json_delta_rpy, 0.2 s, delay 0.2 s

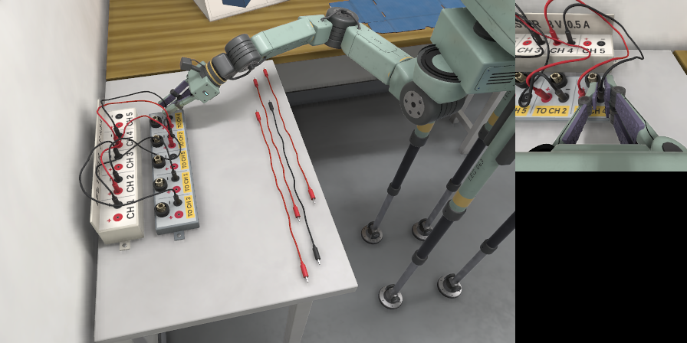R 871 -122 62, 82 7 -56, 9 -100 0, 10. Base. Camera 728 667 772, -7 -61 -79, -99 12 0

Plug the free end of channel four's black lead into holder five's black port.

{"arm": {"position": {"x": 0.3, "y": -0.1, "z": -3.5}, "grip": 0.05}}
